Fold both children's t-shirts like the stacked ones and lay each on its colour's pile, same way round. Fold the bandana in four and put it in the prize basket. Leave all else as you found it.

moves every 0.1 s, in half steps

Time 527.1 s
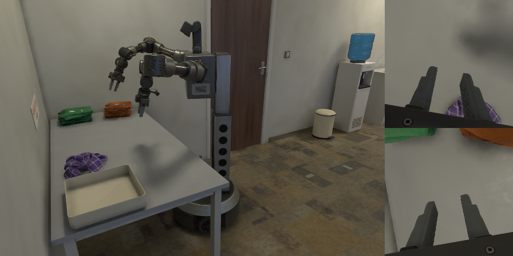C521 R346606733462591481565541564033e415528791 L421619618472595512536522409033e456540554

L500500498 B500500546
R498502498 B500500552
L502500498 B500500558
B500500564
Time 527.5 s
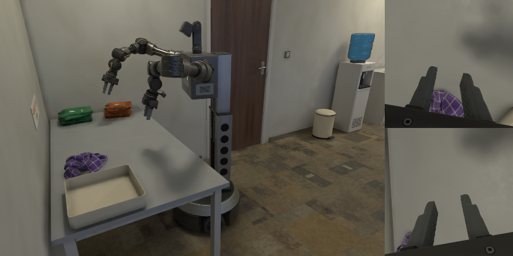C521 R342607705466591475554540574033e403528774 L434620603470595508549522416033e477540546

R502498498 B500500570
B500500575
L501500498 B500500578
R501500498 B500500582
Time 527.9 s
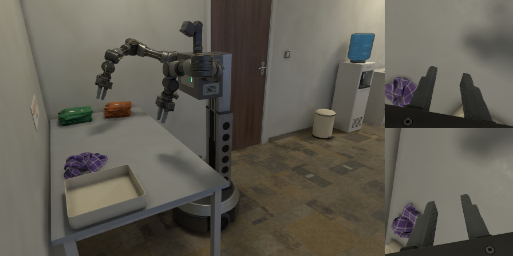C521 R344607671471591469539540583033e389528747 L454619588469595502564522427033e511540540

B500500583
B500500585
B500500589
B500500589
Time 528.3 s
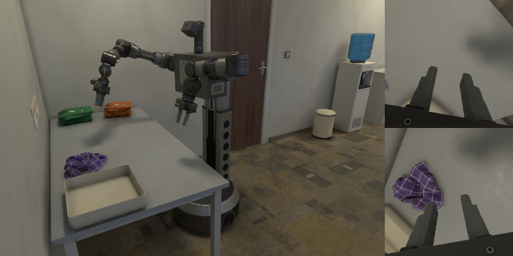C521 R358607623481591463515540590033e381528713 L486619574470595493582522447033e549540542

B500500587
B500500586
B500500585
B500500582
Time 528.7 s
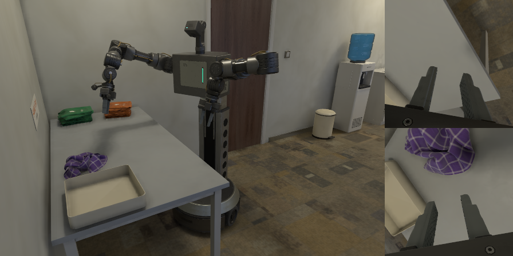C521 R381607586491591459493540591033e381528678 L518619569472595486592522469033e587540554

B500500579
B500500575
B500500569
R498500501 B500500564
